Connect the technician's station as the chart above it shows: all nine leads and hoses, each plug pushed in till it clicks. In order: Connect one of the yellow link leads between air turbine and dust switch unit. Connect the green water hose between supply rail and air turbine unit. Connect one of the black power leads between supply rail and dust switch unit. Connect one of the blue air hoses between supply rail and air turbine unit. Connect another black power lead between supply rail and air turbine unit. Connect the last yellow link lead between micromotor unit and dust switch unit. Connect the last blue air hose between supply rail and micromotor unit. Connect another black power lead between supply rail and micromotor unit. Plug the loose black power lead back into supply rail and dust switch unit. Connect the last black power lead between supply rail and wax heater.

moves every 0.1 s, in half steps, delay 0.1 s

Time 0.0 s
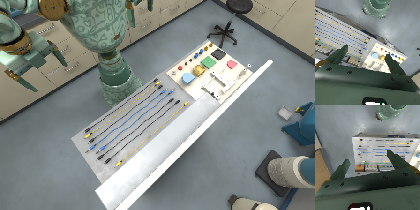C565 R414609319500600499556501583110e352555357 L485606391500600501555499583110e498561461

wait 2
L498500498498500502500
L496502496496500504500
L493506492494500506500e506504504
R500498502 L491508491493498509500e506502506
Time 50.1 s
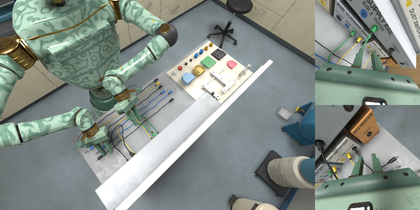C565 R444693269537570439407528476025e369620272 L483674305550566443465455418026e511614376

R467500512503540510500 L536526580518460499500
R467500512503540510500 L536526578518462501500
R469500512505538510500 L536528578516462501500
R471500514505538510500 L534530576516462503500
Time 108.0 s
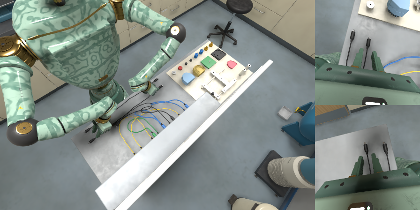C565 R422707294457581461433500574025e393630278 L503707369544581539567499426026e523624391

R485508487491500509500 L515508515507500491500
R472516472483500517500 L530516528513498485500
R470520468481500519500 L534522532515498483500
R474522472483500515500 L530524528515498485500
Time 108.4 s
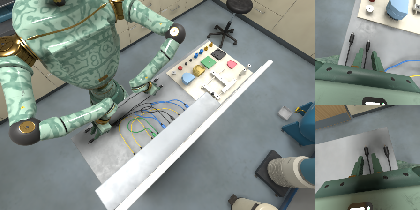C565 R418709290451575455433500574025e396631279 L507709372548576544568499426026e522626390

R481522481491500509500 L519524519
R487520491 L509520511
R494514496 L504512506
hold
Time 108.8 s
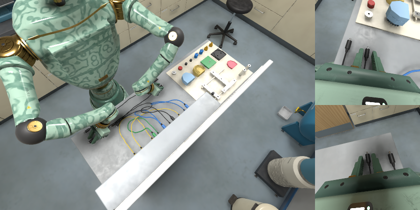C565 R415713287446569451433501574025e396634280 L511714376552571548568500427026e521629390

L500500500
hold
R500498500498500500475 L498500500500500498475
hold
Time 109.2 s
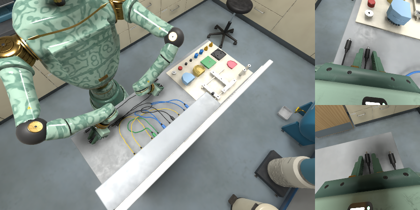C565 R415714287447569451433501574013e397634280 L511714376552571548568499427014e521629389

L500498500500500500500
hold
hold
hold
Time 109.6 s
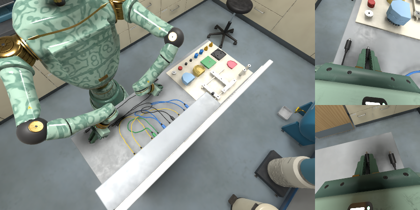C565 R415714287446569451433501574012e397634280 L511714376552571548568499427013e521629389

hold
hold
hold
R498492506 L494492502
R497482510 L490482505
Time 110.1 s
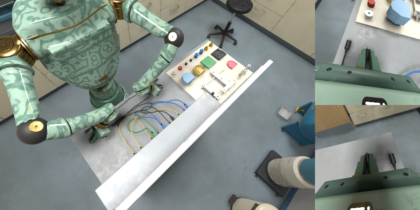C565 R415714287446569451433501574012e397634280 L511714376552571548568499427013e521629389

R493464519 L482464507
R488446525e504458494 L477448512500502500500e502460498
R482428529500498500500 L475428518500504500500e502442500
R476418532500496500500 L476418524502506500500e500428500
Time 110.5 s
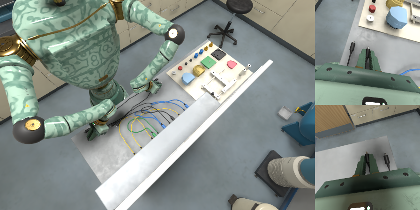C565 R413705291447569451433502574012e397625279 L507706378553571547567499426013e522620389

R477422538500492500500 L476422528502512498500e498430500
R485436543498488500500 L482440527500516498500e498446504
R519454539494480494500 L503464514500522498500e503474512
R555468534489474489500 L526484498498526496500
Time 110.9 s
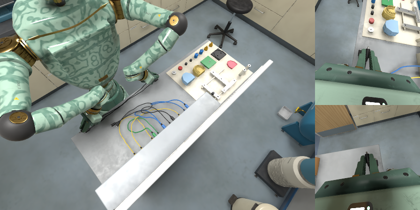C565 R410691299452569446427504568012e402612281 L503691383558571541560498420013e522609390

R580478530489468485500 L539496485496530496500
R592482527489466483500 L547500479494534496500
R596482525489466481500e549496536 L546500477494534496500
R598480527491466481500e543500535 L544500475494534496500
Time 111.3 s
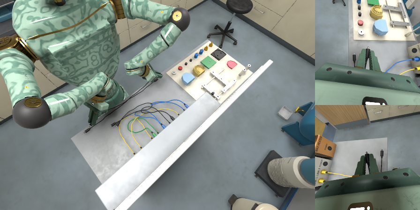C565 R427686305474568432415517550012e414609290 L512690380567570525540494409013e526611398

R602482527493466480500e536508531 L544502473494534498500
R602482527492464479500e528510524 L544502473494534498500
R602482529494464478500e521522518 L544500473492534499500
R605482530494464476500e517534515 L542500473492534499500
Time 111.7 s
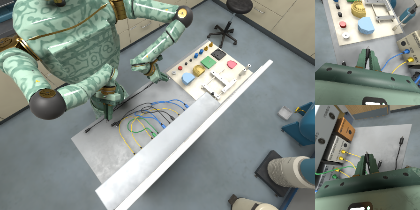C565 R448682310501565424409532526012e421611296 L521691374571570506517490402013e532617412

R605482530496466476500e513532509 L542500473494534498500
R605482530498466476500e511530509 L542498473494534498500
R605482532500464478500 L540498475492534499500
R605480532500464478500 L540498475492534501500
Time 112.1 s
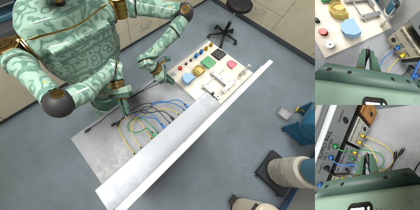C565 R470679316529561426411546504012e424618298 L530691368571569485493486401013e534621427

R603482533502464478500 L538498473492534503500
R605482532502464476500 L540498471492534503500e495506569
R607482532504464476500e498536504 L538500471492536503500e493510567
R607482532506464477500e502518506 L538502471494536502500e492504557
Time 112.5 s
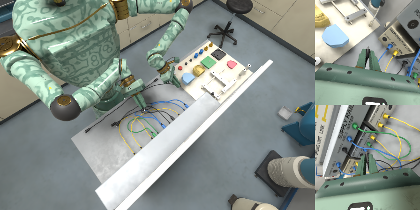C565 R492675322554556437421559484011e424628299 L538691362564569466471481406013e533622440

R607484530506464477500e507500508 L538502467494536502500
R607484530508464477500 L535504463492534503500
R607486530510464479500 L535508461492534505500
R607488530511462481500 L533510459494534504500
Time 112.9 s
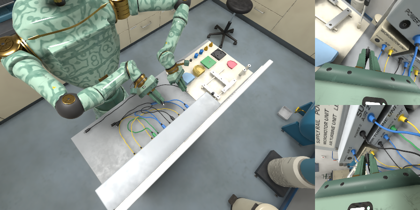C565 R515672329575549456436571470013e427627303 L546691355553567448449476417013e532621446

R606490526511464481500 L533514457494534504500
R600494525513468483500 L529518458494532504500
R586502520511474487500e523506534 L519526460496524504500
R569512513505484492500 L507534465498514502500
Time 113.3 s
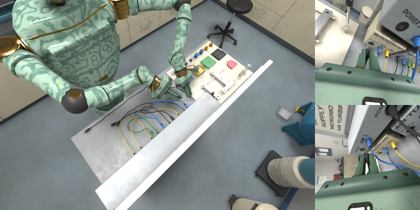C565 R537671334588541478453580463013e431628309 L553695346537566435432472432013e533621443

R553520506502492496500 L498540470498506502500
R540524505 L494540476
R526518502 L495530484
R516512501 L495518490
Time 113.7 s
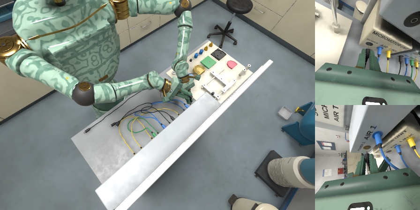C565 R548675336591539484458582462013e436632318 L553703341534566433429471436013e533626437

L498508496
hold
R498500498
L498498500
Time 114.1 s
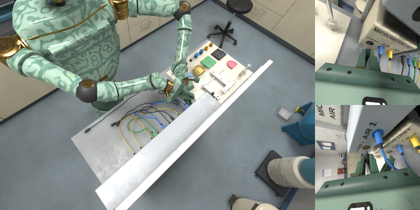C565 R549676336591539484458582462013e436632319 L553705340534566433429471436013e533627436

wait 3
R500500500
hold
R498500500
hold
hold
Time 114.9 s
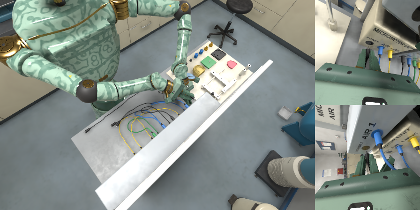C565 R549676336590539483457582462013e436632319 L552705340534566433429471436013e533627436

R504498494500498496500 L504500494500502498500
R507498487500498494500 L511500485500504496500
R511498483 L515500481
R515498483500498498500 L517498481
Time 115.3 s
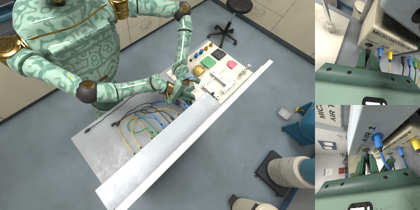C565 R551676333592537484460583462013e436633319 L554705337534566433428472437013e533628433

R517498483 L517498481
R518500479 L518498479
R517500481 L517498481
hold
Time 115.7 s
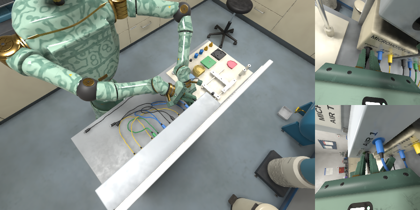C565 R552676332592537486460583461013e436633321 L556705335533566433428472437013e533627430

R504500496 L502500498
R494500502 L496500504
R494500504500502498500 L494500504
hold
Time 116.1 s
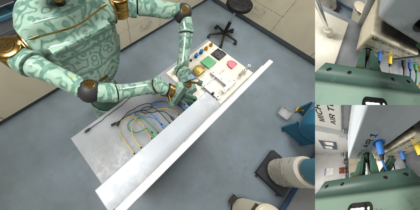C565 R553676332592536485461584461013e436634320 L556705335534565432428472437013e534628432

hold
R498498500500500500500 L498498500500500500500
hold
hold
hold
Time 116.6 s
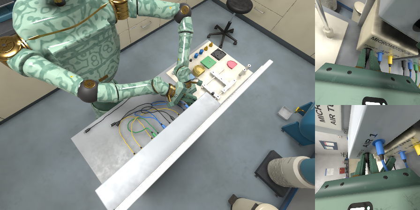C565 R553676332592536485461584462013e436634320 L556705335534565432428472437013e534628431

R498498502500500500512 L498498502500500500513
hold
hold
R498498500
